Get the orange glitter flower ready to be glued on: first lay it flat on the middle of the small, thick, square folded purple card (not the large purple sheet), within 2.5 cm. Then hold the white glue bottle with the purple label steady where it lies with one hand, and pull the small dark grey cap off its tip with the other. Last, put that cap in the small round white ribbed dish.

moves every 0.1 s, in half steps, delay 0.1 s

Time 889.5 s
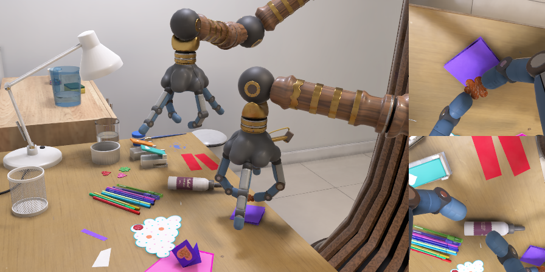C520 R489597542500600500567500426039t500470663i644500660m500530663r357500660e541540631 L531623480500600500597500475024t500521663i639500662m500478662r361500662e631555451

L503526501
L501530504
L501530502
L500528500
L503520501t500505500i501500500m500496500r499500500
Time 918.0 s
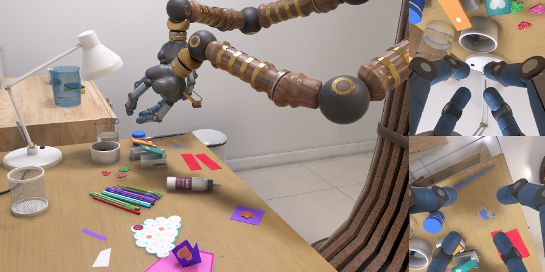C520 R478592615497600500567502426074t500453678i547500679m499547678r454501679e548536692 L454592554433573514548556433031t500526679i526500679m500475678r474500679e581558479

hold
hold
hold
hold
hold
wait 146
done
